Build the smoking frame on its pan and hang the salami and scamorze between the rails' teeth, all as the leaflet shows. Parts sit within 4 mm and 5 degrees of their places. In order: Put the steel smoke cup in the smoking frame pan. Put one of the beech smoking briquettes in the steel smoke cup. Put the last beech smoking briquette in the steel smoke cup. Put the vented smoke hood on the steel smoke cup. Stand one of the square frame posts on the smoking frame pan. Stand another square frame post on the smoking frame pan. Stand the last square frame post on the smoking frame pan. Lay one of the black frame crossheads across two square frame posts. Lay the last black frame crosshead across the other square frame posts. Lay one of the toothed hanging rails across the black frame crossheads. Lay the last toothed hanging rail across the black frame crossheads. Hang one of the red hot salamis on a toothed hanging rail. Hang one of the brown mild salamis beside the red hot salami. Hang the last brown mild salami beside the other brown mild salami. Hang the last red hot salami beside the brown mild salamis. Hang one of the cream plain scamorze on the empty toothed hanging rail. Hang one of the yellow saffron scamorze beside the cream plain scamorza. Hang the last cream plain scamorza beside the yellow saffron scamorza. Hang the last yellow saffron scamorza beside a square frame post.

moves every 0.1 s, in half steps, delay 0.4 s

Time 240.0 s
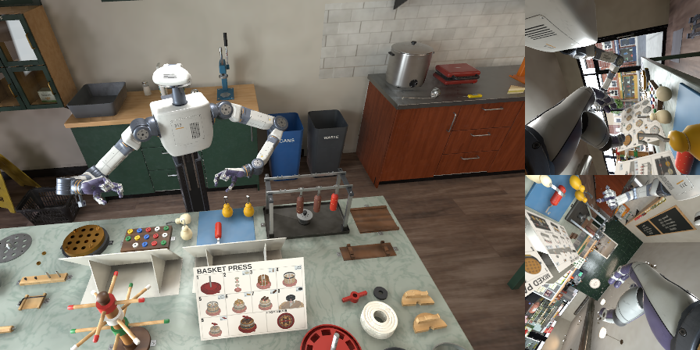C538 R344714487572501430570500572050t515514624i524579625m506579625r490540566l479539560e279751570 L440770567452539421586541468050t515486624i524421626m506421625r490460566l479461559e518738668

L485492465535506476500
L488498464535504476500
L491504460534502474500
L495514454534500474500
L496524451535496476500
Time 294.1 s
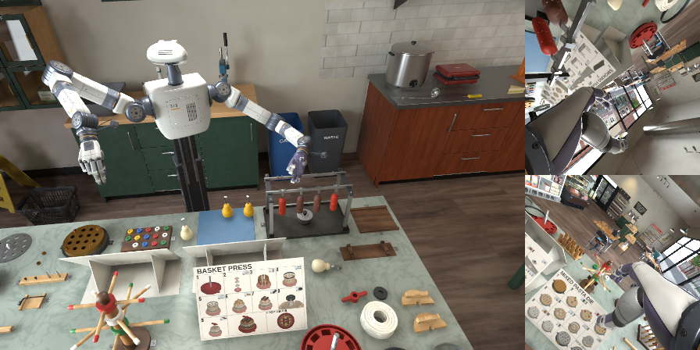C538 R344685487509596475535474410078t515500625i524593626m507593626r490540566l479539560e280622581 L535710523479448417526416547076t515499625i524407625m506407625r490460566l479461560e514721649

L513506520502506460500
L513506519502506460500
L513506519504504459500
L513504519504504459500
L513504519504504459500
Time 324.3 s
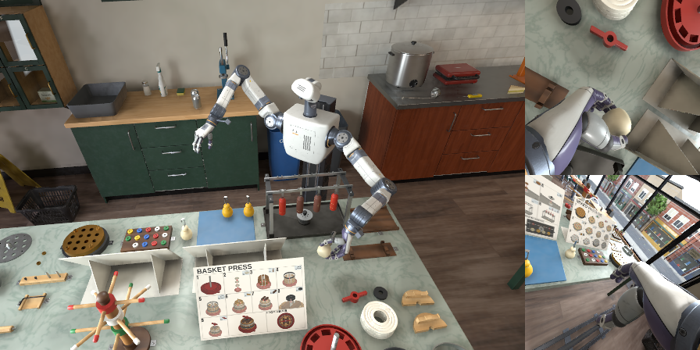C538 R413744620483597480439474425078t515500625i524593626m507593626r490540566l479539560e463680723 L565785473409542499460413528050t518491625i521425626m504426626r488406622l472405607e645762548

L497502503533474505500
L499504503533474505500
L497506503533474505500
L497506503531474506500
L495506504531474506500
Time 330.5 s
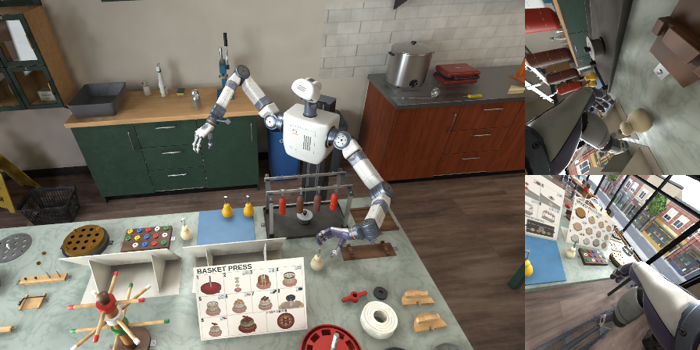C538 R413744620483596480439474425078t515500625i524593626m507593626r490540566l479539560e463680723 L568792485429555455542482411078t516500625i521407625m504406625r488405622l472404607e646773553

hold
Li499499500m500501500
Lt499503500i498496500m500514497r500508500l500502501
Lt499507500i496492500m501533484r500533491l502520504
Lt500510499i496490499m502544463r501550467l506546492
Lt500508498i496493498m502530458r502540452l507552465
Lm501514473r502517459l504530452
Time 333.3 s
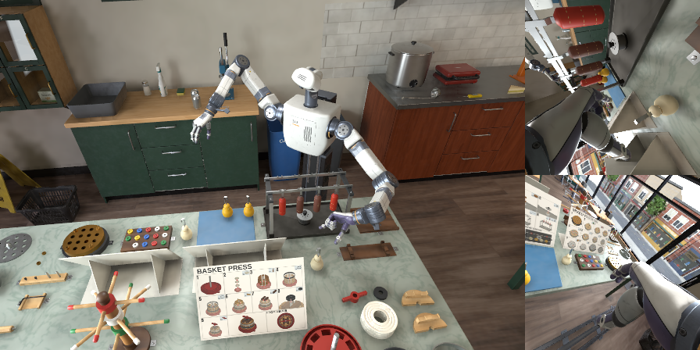C538 R413726620483597480439474425078t515500625i524593626m507593626r490540566l479539560e463666723 L568769484429555456542482411071t515512623i515395624m506456575r490460567l479461560e646755552

R500454500e500456500 L500454500e500454500
R500456500e500456500 L500456500e501456502
R500456500e500456500 L500456500e501456502
R500456500e500456500 L500456500e500456500
R500456500e500456500 L500456500e500456500
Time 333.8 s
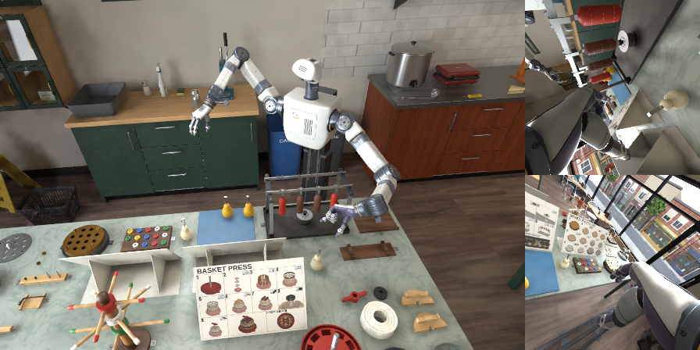C538 R413715620483596480439474425078t515500625i524593626m507593626r490540566l479539560e463654723 L568758484429555456542482411071t515512623i515395624m506456575r490460567l479461560e646744552

R500456500e500456500 L500456500e500456500
R500456500e500456500 L500456500e500456500
R500456500e500456500 L500458500e500456500
R500458500e500456500 L500458500e501456502
R500456500e500456500 L500456500e500456500
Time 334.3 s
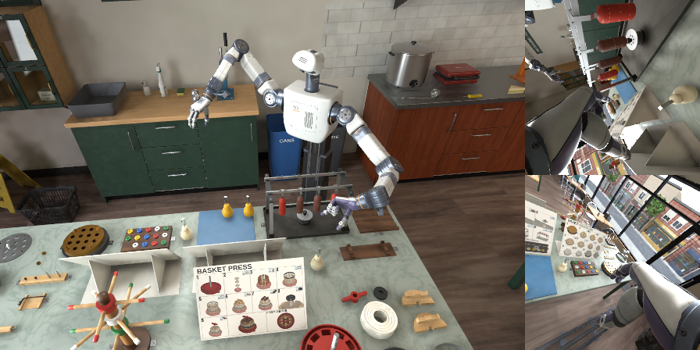C538 R413704620483597480439474425078t515500625i524593626m507593626r490540566l479539560e463644723 L568747484429555456542482411071t515512623i515395624m506456575r490460567l479461560e646733552

R500458500e500456500 L500456500e500456500
R500456500e500456500 L500456500e500456500
R498458501e498456501 L500460500e501458502
R500464500e497456499 L500466500e499458503
R500474500e497464497 L500474500e499466503
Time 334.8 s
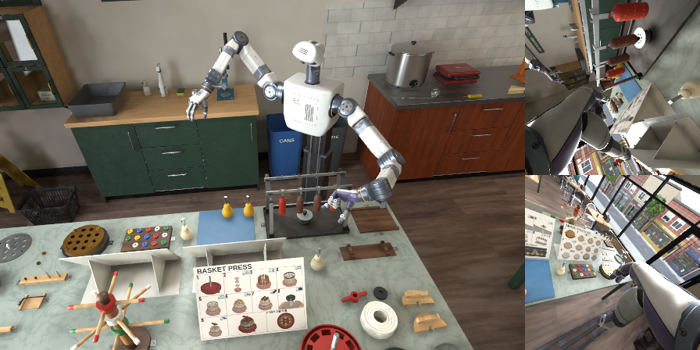C538 R413694620483597480439474425078t515500625i524593626m507593626r490540566l479539560e463633723 L568736484429555456542482411071t515512623i515395624m506456575r490460567l479461560e646722552

R500486500e497478499 L500484500e501480502
R500496500
hold
hold
hold
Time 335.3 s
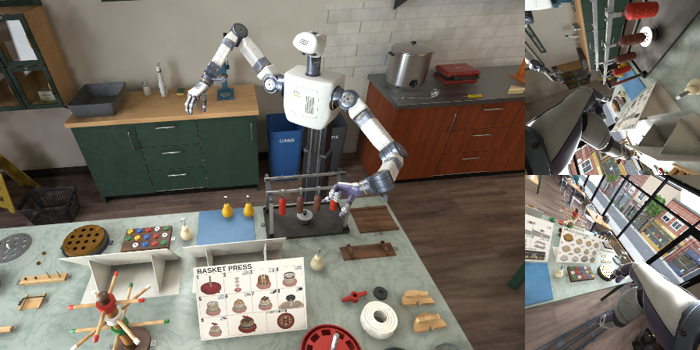C538 R413685620483596480439474425078t515500625i524593626m507593626r490540566l479539560e463622723 L568728485429555456542482411071t515512623i515395624m506456575r490460567l479461560e646712552

hold
hold
L500500500
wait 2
B501499502
B504496509
B508490521
B513484535
B518478546
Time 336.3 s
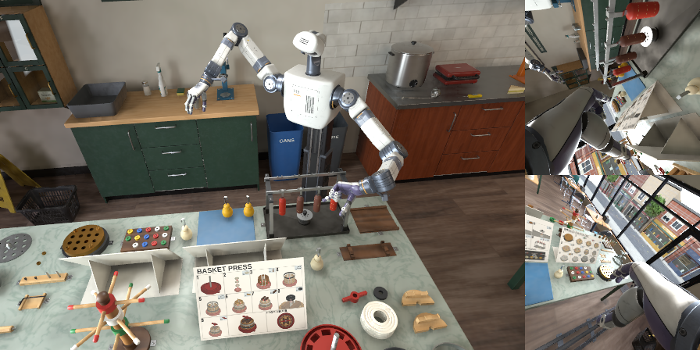C538 R413685620483596480439474425078t515500625i524593626m507593626r490540566l479539560e463622723 L568727484429555456542482411071t515512623i515395624m506456575r490460567l479461560e646712552

B521472556
B523466565
B524461572
B524458575
B523455578
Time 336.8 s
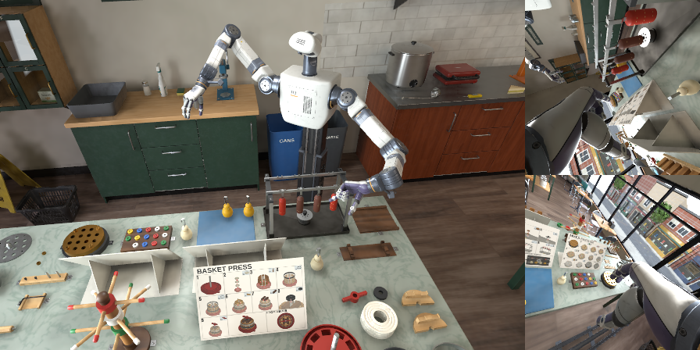C538 R410685605485596478446474420078t515500625i524593626m507593626r490540566l479539560e450622712 L577727484433554449550482415071t515512623i515395624m506456575r490460567l479461560e649712559

B519454578
B516454577
B512457571
B509459566
B506465556
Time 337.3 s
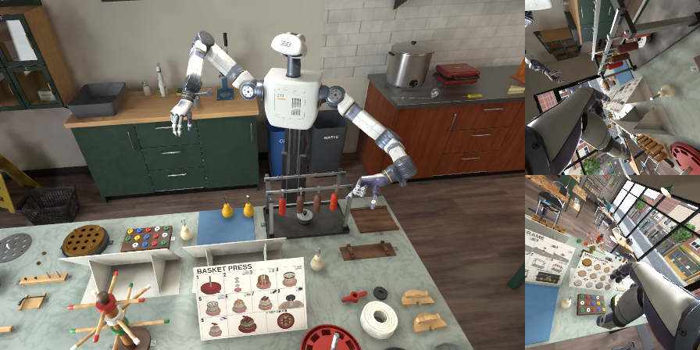C538 R406685565491597475469474409078t515500625i524593626m507593626r490540566l479539560e417622678 L599727492449554433571482431071t515512623i515395624m506456575r490460567l479461560e649712583

B504472547
B502479535
B501486523
B500494510
hold
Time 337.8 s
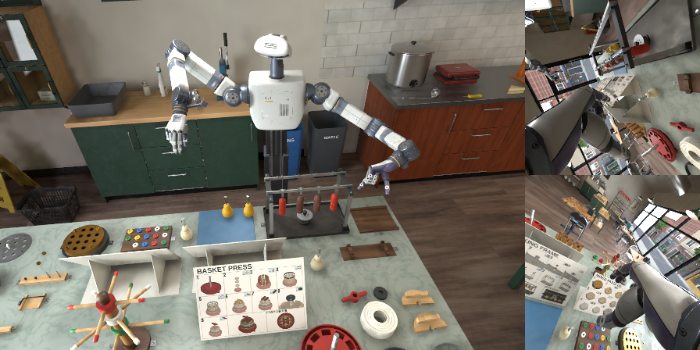C538 R411685533498597474493474404078t515500625i524593626m507593626r490540566l479539560e393622645 L616727511467554423586482451071t515512623i515395624m506456575r490460567l479461560e642712611

hold
hold
hold
hold
hold
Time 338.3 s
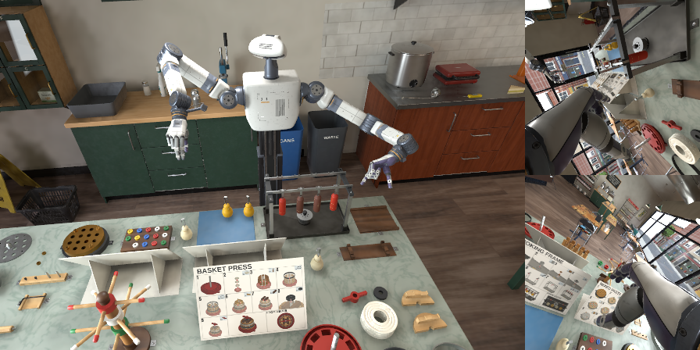C538 R415685524500597474500474403078t515500625i524593626m507593626r490540566l479539560e388622635 L620727518473555421589482458071t515512623i515395624m506456575r490460567l479461560e639712620

hold
hold
hold
hold
hold
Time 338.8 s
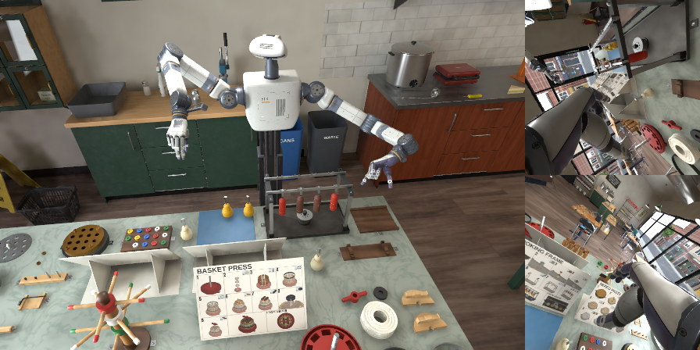C538 R415685524500597474500474403078t515500625i524593626m507593626r490540566l479539560e388622636 L621727518473555421589482458071t515512623i515395624m506456575r490460567l479461560e639712620

hold
hold
hold
hold
L497502497501500502500
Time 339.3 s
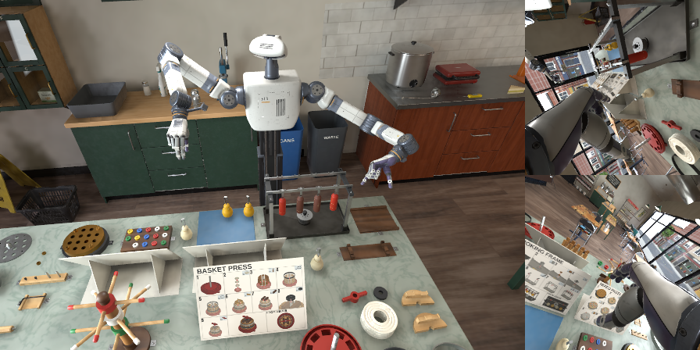C538 R415685525500596474500474404078t515500625i524593626m507593626r490540566l479539560e388622636 L621727518473555421589482458071t515512623i515395624m506456575r490460567l479461560e639712620

L488508492503498503500
L477514486507496506500e494502487
L464520479512494508500e492502482
L453526473516492511500e489502474
L441532469519492513500e486504469
L430536465522490515500e482504464
L420540461526488515500e480502459
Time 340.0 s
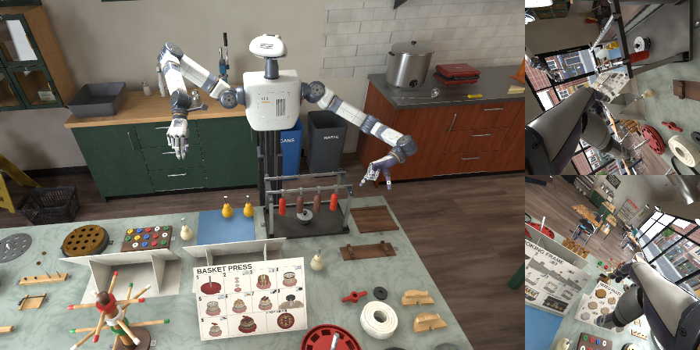C538 R415685525500596474500474404078t515500625i524593626m507593626r490540566l479539560e388622636 L619729517473556422590485459071t515512623i515395624m506456575r490460567l479461560e638712619

L411542461529486516500e477498453
L404544459531486515500e474496450
L396546463534484513500e470494447
L393548464535482511500e468490442
L392548467536482508500e464486444
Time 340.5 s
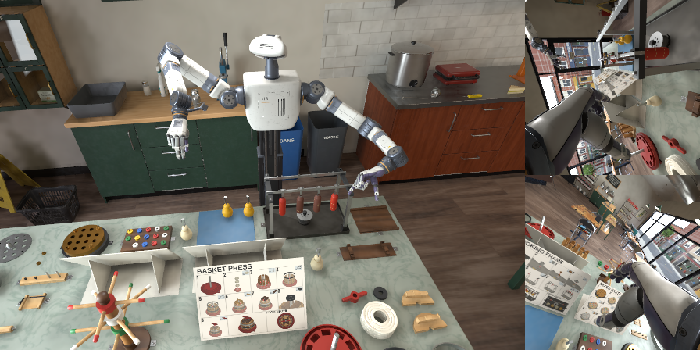C538 R415685525500597474500474403078t515500625i524593626m507593626r490540566l479539560e388622636 L604737509472566430593502465071t515512623i515395624m506456575r490460567l479461560e634713611

L395546470537480505500e462482443
L398546473537478504500e461476441
L406544476535476500500e462470443
L416542478531474497500e460466443
L427538478529474492500e457462447
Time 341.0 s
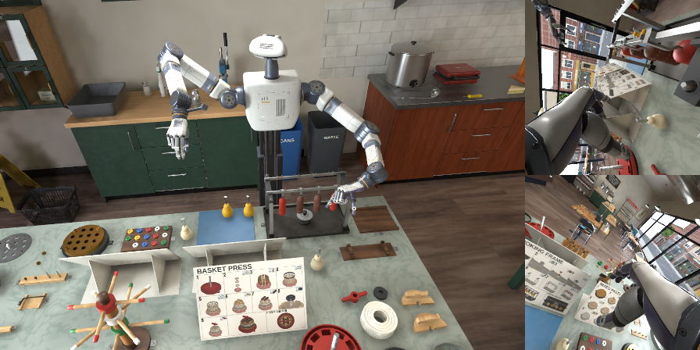C538 R415685525500597474500474403078t515500625i524593626m507593626r490540566l479539560e388621636 L579749501473581447596519481071t515512623i515395624m506456575r490460567l479461560e627711598

L440536478526472491500e458458449
L453532477521470489500e460456454
L467528475517470488500e463452461
L481520471511470486500e462454462
L493514468508470488500e464454468
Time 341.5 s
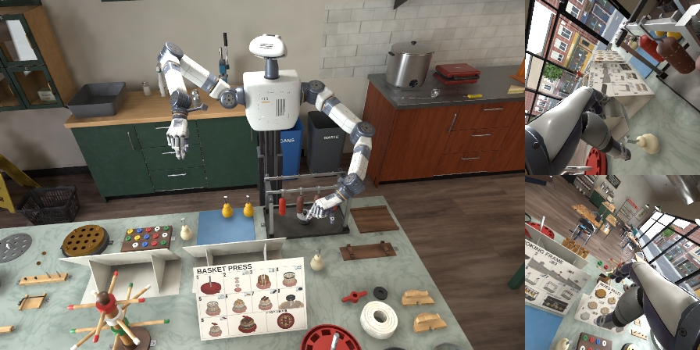C538 R415685525500596474500474404078t515500625i524593626m507593626r490540566l479539560e388621636 L557760495483593469598521507071t515512623i515395624m506456575r490460567l479461560e616703583

L501506467503472488500e465454470
L507502466501474488500e467458475
L513496466500476489500e472462482
L515494469498478490500e476466484
L516490471496480491500e479468487
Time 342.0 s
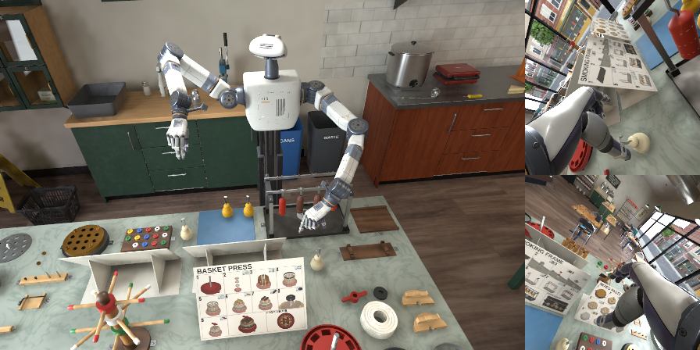C538 R415685525500596474500474404078t515500625i524593626m507593626r490540566l479539560e389621636 L550767489499598480594508534071t515512623i515395624m506456575r490460567l479461560e607693573

L516488476495484493500e482470488
L513488479496488495500e486478493
L511492486497492497500e489480494
L505496491e491490495
L501500497499498498500e497498499
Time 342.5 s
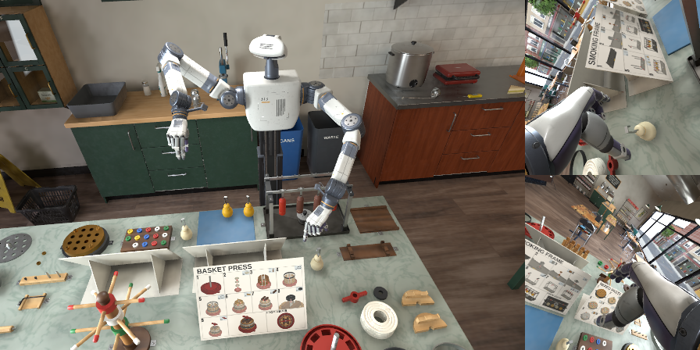C538 R415685525500597474500474403078t515500625i524593626m507593626r490540566l479539560e389621636 L554766481511597480586501552071t515512623i515395624m506456575r490460567l479461560e600684568

L500500500
hold
hold
hold
hold
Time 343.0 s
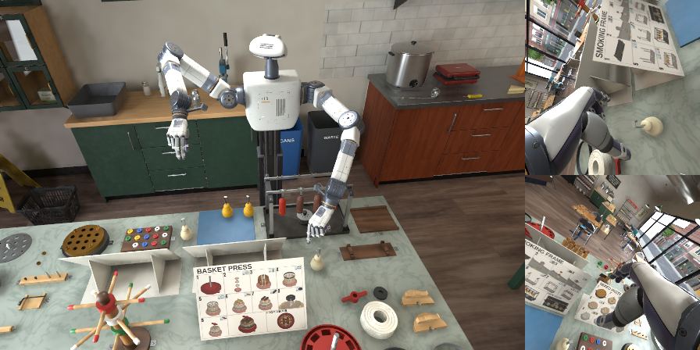C538 R415685525500597474500474403078t515500625i524593626m507593626r490540566l479539560e389621636 L556765478515597479582500557071t515512623i515395624m506456575r490460567l479461560e597680567

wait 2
L500510500t500494501i500503501
L500524500t500483502i500512502
L500540500t500484501i500512501
L499550498t500487500i500509499
L500550500t500488500i500505499
L500544500t500486500i500509499
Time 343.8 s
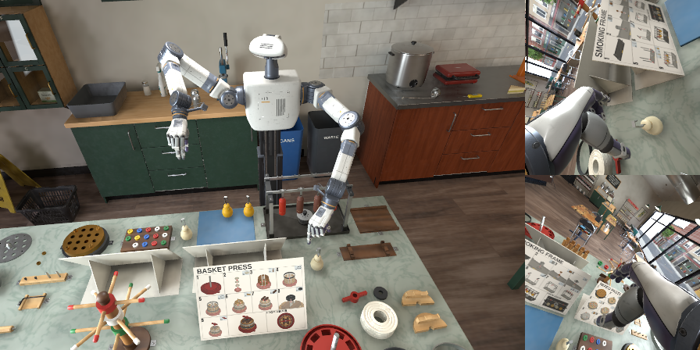C538 R415685525500596474500474404078t515500625i524593626m507593626r490540566l479539560e389621636 L556765478515597479582500557066t515508624i515397625m506456575r490460567l479461560e598681567

L500526500t500486500i500512500
Lt500490500i500511500
Lt500499500i500512500
Lt500499500i500505500
Lt500498500i500506500
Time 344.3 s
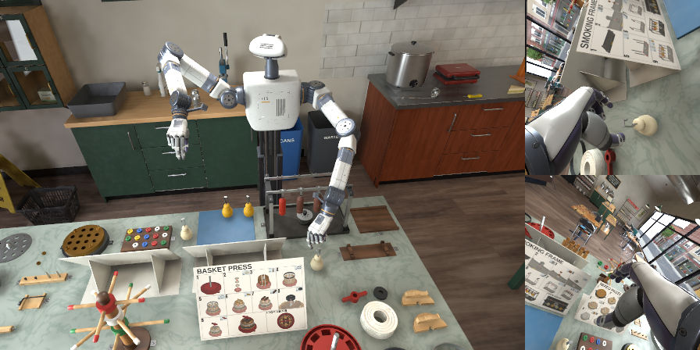C538 R415685524500597474500474403078t515500625i524593626m507593626r490540566l479539560e389621636 L556776478515597479582500557033t515484625i515416625m506456575r490460567l479461560e595689567

Li500504499m500500499r500500499
Lt501488497i501514497m500500497r500500497l500500498
Lt500495499i500505499m501500500r500500499l500500499
Lt501491498i501509499m500500498r500500498l500500498
Lt500506502i499494502m500500502r500500501l500500501
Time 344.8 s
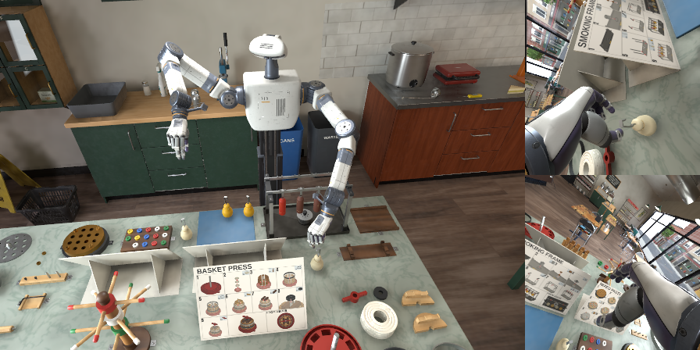C538 R415685525500596474500474404078t515500625i524593626m507593626r490540566l479539560e389621636 L556777478515597479582500557020t515477625i515428626m506456575r490460566l479461560e594691567

Le497494497
Lr500500502e493490494
L499502498500504500500t500502500e492496497
L501504497500516500500e495516502
L504510498500526500500
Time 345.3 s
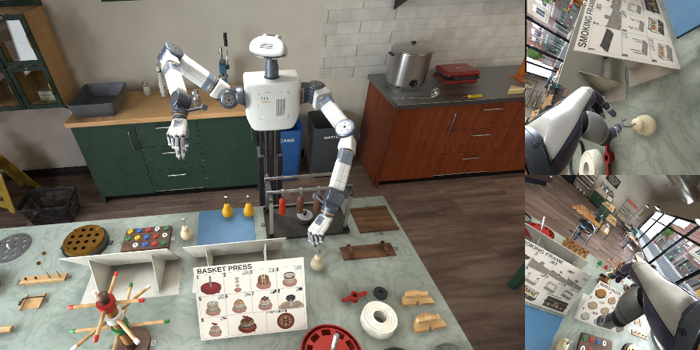C538 R415685525500596474500474404078t515500625i524593626m507593626r490540566l479539560e389621636 L556777478515597479582500557011t515471624i516435625m506456573r490460565l478461559e594691567

L506514499498536501500
L506516499498538501500
L506516499500534500500
L504516498500526500500
L503518497500516500500
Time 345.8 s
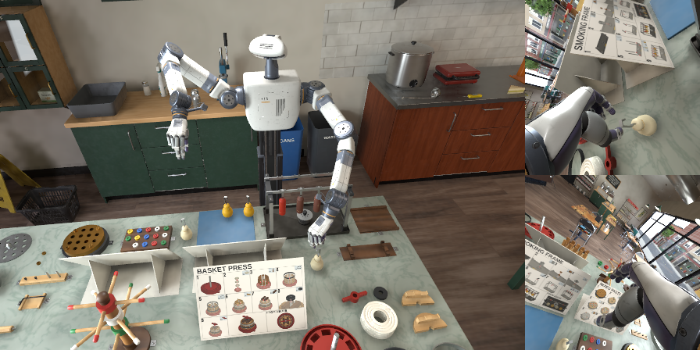C538 R415685525500596474500474404078t515500625i524593626m507593626r490540566l479539560e389621636 L556778478513597477588500547016t515475624i515431626m506456575r490460566l478461559e593693567

L502522495
L502518499500502500500e398540497
L499512503e424526501
Le465510500
hold
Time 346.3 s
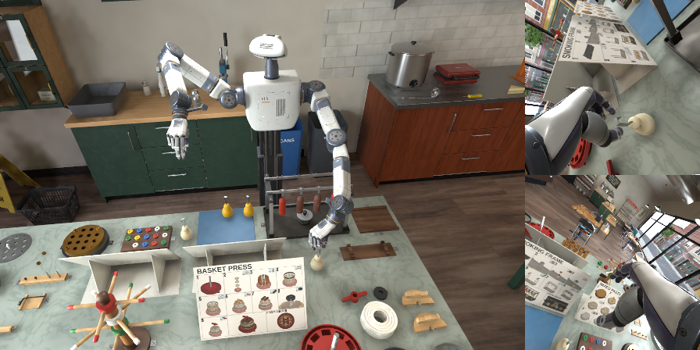C538 R415685525500596474500474404078t515500625i524593626m507593626r490540566l479539560e389621636 L557782477507596475597500526016t515475624i515431626m506456575r490460566l478461559e583703567

hold
L502500499t500496500i500505500e526494500
Lt500494500i500506500e549486496
L501500502i500507500
Lt500495500i501507500
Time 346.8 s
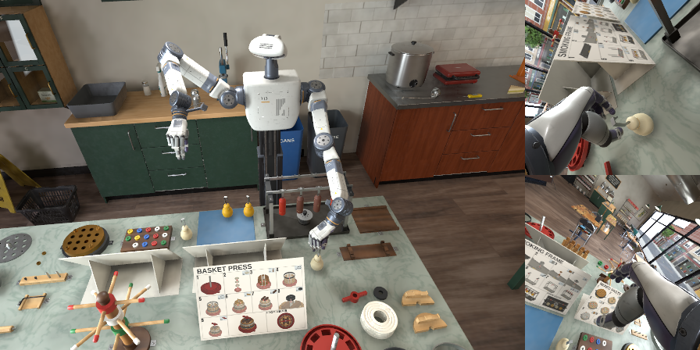C538 R415685525500597474500474403078t515500625i524593626m507593626r490540566l479539560e389621635 L557784477506597475597500526016t515475624i515431626m506456575r490460566l478461559e570708567

Lt500496500
L500500500
Lt500495498i501507497m500500499r500500499
L500498500t501490496i502512495m500500497r500500497l501500497
L500480500
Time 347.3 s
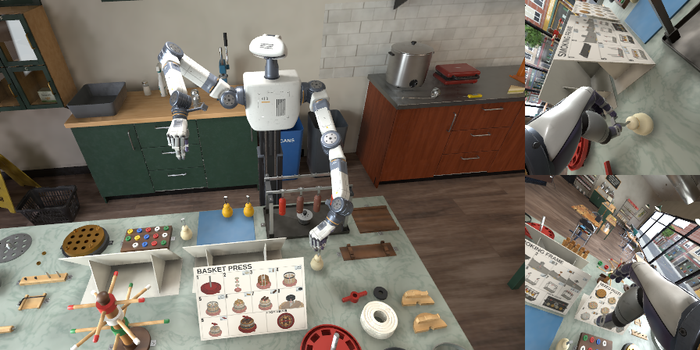C538 R415685525500596474500474404078t515500625i524593626m507593626r490540566l479539560e389621636 L557784477506597475597500526006t515469625i516439626m506456575r490460566l478461559e578705567

L501456502t501487496i502512496m500500497r500500497e565462498
L498436505t501485495i502513495m500500497r500500497l501499498e574448500
Re496506502 L492424512500504500500m500500497r500500497l501499498e570440504
L483416521500508500500i501514495m500500497r500500497l500499498e565428504
L471412534499514498500m500500497r500500497l500500498
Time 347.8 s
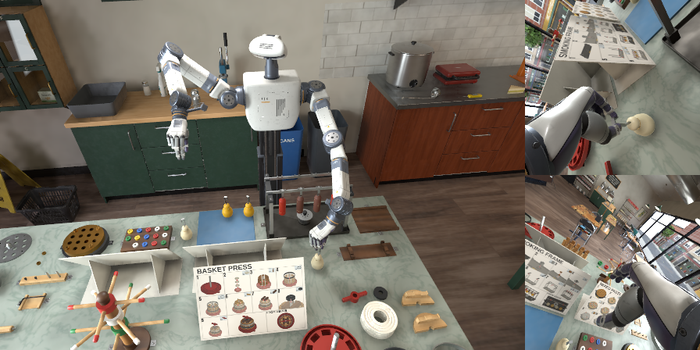C538 R415685524500597474500474403078t515500625i524593626m507593626r490540566l479539560e389621636 L557782477507597475597500526003t516468624i517442625m506456572r490460563l479461557e580704567

L459408546499520498500
L452408554501526497500m500500497r500499498l500499498
L449408557501528497500
L448408560501528497500m500500497r500499498l500499498
L446406561499528498500
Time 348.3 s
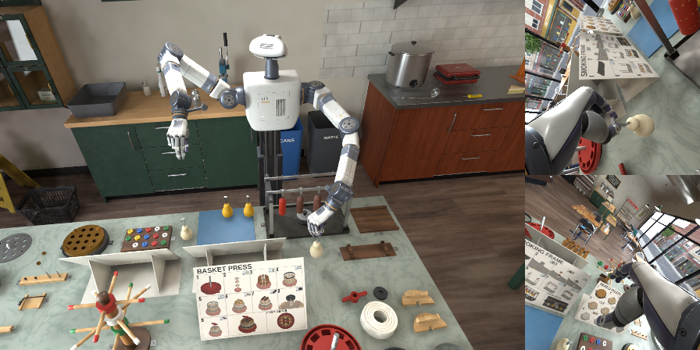C538 R415685524500596474500474404078t515500625i524593626m507593626r490540566l479539560e388622636 L553763482506596473598499520003t515467624i516442625m506456567r490460559l479460553e597688568

L450406561499530498500
L456406565498534496500m500499499r499498499
L468408566498538496500
L482412569497540499500
L497422569497542499500
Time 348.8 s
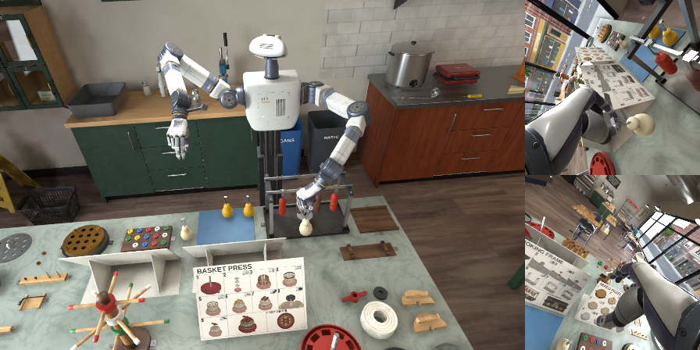C538 R415685524500596474500474404078t515500625i524593626m507593626r490540566l479539560e388622636 L541741496502596472600497497003t515467624i516442625m507456563r490459556l478459551e605670571

L513432564497542499500
L527444560497542499500
L539456555496542500500
L551466552494542501500
L561474550496542502500
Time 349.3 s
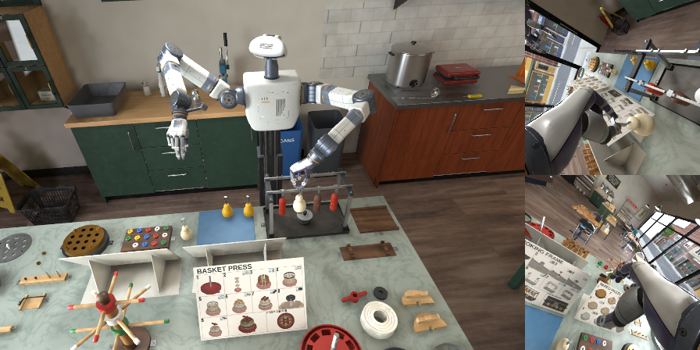C538 R415685525500596474500474404078t515500625i524593626m507593626r490540566l479539560e388622636 L535720513495595469594494465003t515467624i516442625m507455563r490457556l478458551e610659576

L567478549496542502500
L572480549496542502500
L571484547497542499500
L571486547499542498500e530498533
L571490547502542499500
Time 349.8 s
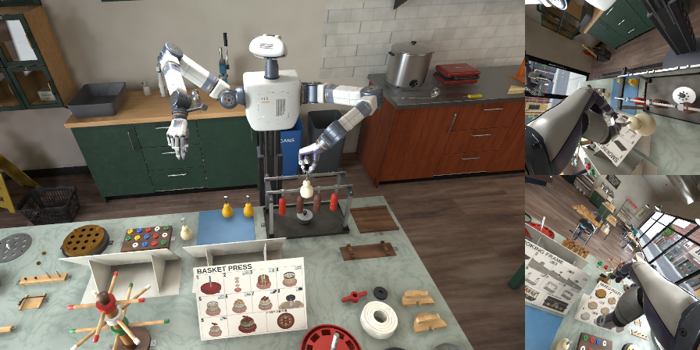C538 R415685525500596474500474404078t515500625i524593626m507593626r490540566l479539560e388622636 L546711526484594469576492436003t515467624i516442625m507455563r490457556l478458551e620657583

L571492547504542498500
L571498547507542497500e519500524
L568502546511542495500e512494517
L565508544513538494500
L558514538514534492500
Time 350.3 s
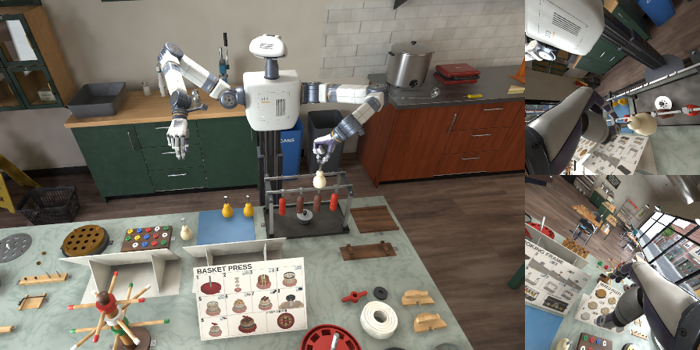C538 R415685525500596474500474404078t515500625i524593626m507593626r490540566l479539560e388622636 L563707538474593474550490414003t515467624i516442625m507455563r490457556l478458551e629658592

L553530536512530493500
L541546530510526493500
L528566523507518497500
L514576516505510498500
L505580511
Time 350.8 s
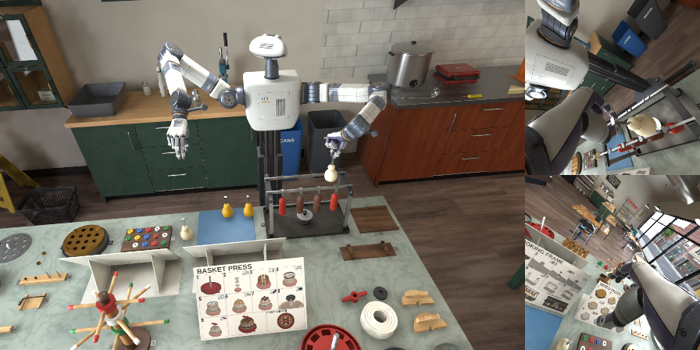C538 R415685525500596474500474404078t515500625i524593626m507593626r490540566l479539560e388622636 L578709549472596491520496402003t515467624i516442625m507455563r490457556l478458551e633658597

L499578513e504526500
L499576518e506524504
L497572523e507524506
L497564523e508522508
L498550521e503514503
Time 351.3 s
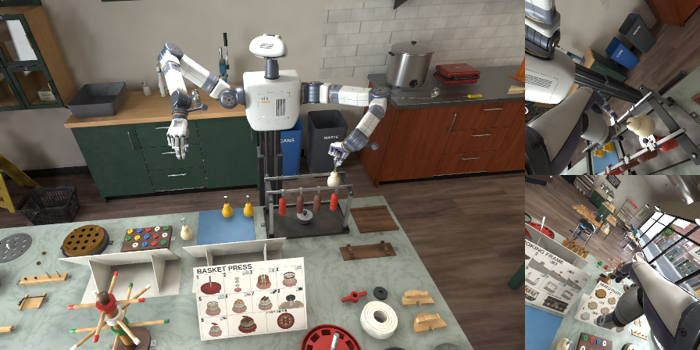C538 R415685525500597474500474403078t515500625i524593626m507593626r490540566l479539560e388622636 L583726554473596498509501400003t515467624i516442625m507455563r490457556l478458551e635664597

L499530513e504510505
hold
Lt502486496
hold
hold
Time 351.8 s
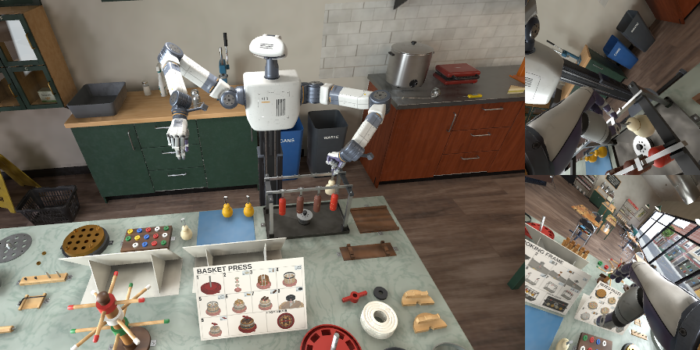C538 R415685525500596474500474404078t515500625i524593626m507593626r490540566l479539560e388622636 L582741559474596498509501400003t515467624i516442625m507455563r490457556l478458551e636670598

hold
hold
L500498511
L499498522503500501500
L498498529503500503500
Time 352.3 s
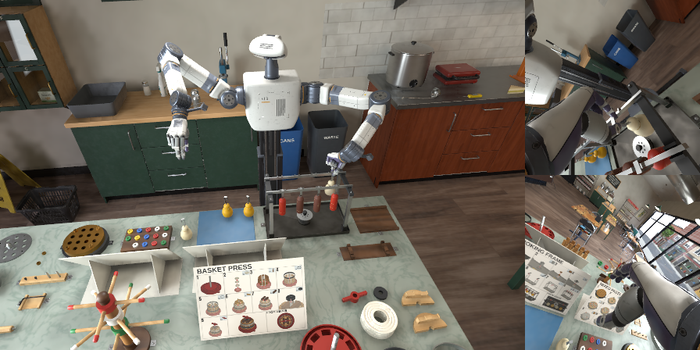C538 R415685525500596474500474404078t515500625i524593626m507593626r490540566l479539560e388622636 L582742560474596498509501400003t516467624i516442625m507455563r490457556l478458551e636671598

L499500529505500502500
L499504522503500503500
L499508513
L498510505
L500510500
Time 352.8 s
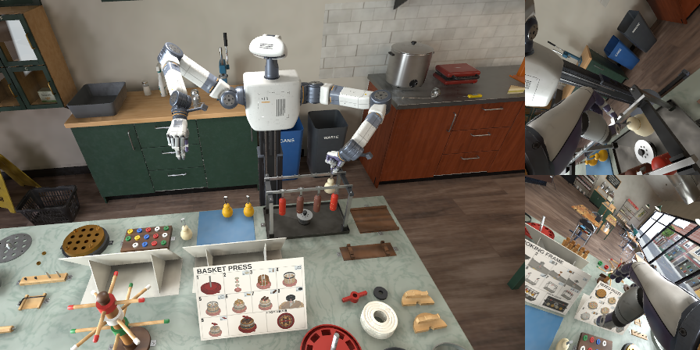C538 R415685525500597474500474403078t515500625i524593626m507593626r490540566l479539560e388622636 L582742564473596500509502400003t516467624i516442625m507455563r490457556l478458551e637671600

L500512500
L500514500
L500514500
L501512497
L501508497
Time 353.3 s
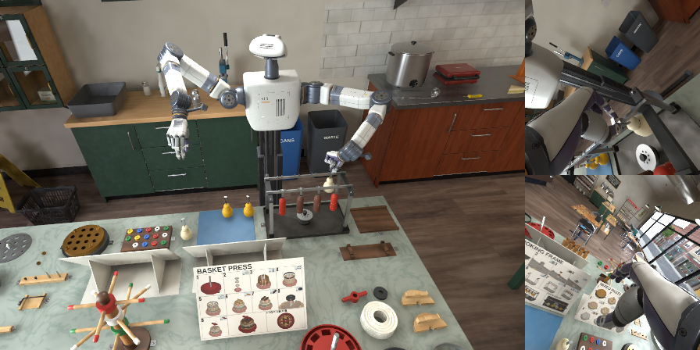C538 R415685525500596474500474404078t515500625i524593626m507593626r490540566l479539560e388622636 L582744566472596501509504400003t516467624i516442625m507455563r490457556l478458551e638672602

L499504498
hold
hold
hold
Ri500501500m500499499
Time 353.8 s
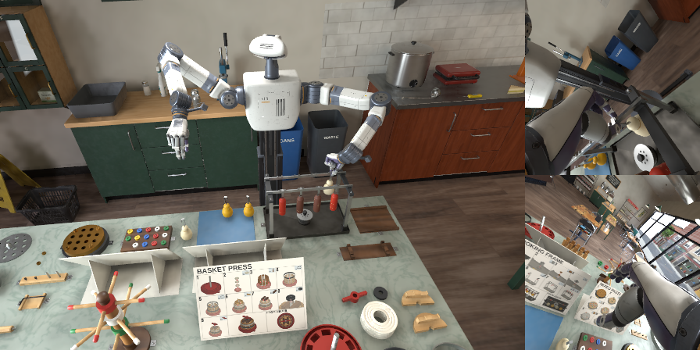C538 R415685525500596474500474404078t515500625i524593626m507593626r490540566l479539560e388622636 L582747566472596501509504400003t516467624i516442625m507455563r490457556l478458551e638673601

Rt500497500i498504500m499487497 L500500500
Rt500492499i495508499m498464483
Rt500490499i493510499m499458464
Rt500491498i494508498m501468459
Rt500495499m501487473
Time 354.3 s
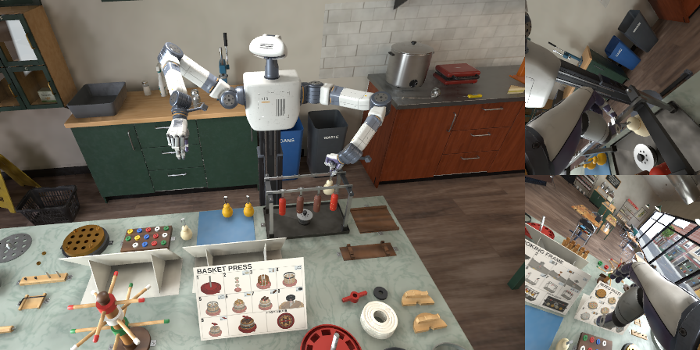C538 R415685525500596474500474404078t515500625i523594626m507592625r490540566l479539560e388622636 L582747566472596501509504400003t516467624i516442625m507455563r490457556l478458551e638673601

hold
Rm500499494
Rm500500495
hold
R505514507500496496500t500512502i500483502 Lt501493498i501507498
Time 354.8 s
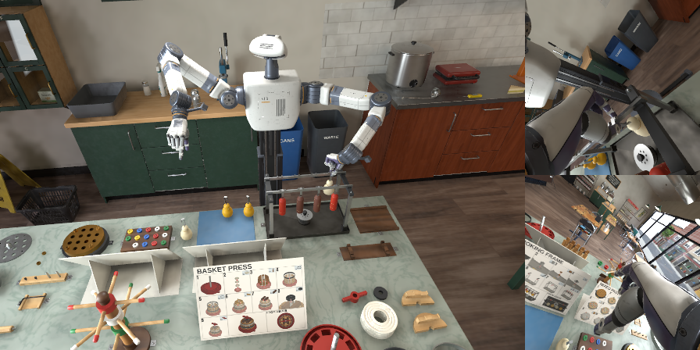C538 R415685525500596474500474404072t515488623i515606623m506543580r490540566l479539560e388622636 L582747566472596501509504400003t516467624i516442625m507455563r490457556l478458551e638673601

R516540517503488488500 Lt501500500i500501500
R527566527506482480500t500513500i500486500 Lt500502500i500498500
R532584534507476477500t500510500i500489500 Lt500504500i500496500
R539596535508472474500t500510500i500488500 L500494500t500508500i500490500m500500502r500501502l500501501
R544598531510470474500t500512500i500488500 L504484500i499491500m500503504r500503503l501503503
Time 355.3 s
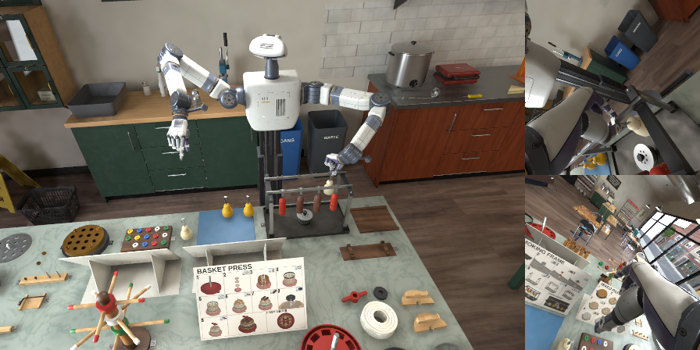C538 R416687525502597474501474403060t515495625i515595626m506543574r490540566l479539560e388622636 L582747566472596501509504400004t516467624i516441625m507455563r490457556l478458551e638673601

R550598524511470475500t500510500i500488500 L511468495497504499500t499504500i499495500m500501505r500502506l501502505
R556596517513470479500t500509500i500495500 L520456485494510496500m500500506r500501504
R561598510514468483500t500509500i500495500 L523456472489520494500m500500503l500500502
R564598502516466486500t500501499i500496499 L524470461484528494500m500500502r500500502l500500502
R566594497515466489500t501511497i501484496m500500498r500500498l500501498 L522482455480534494500m500500502e489480485
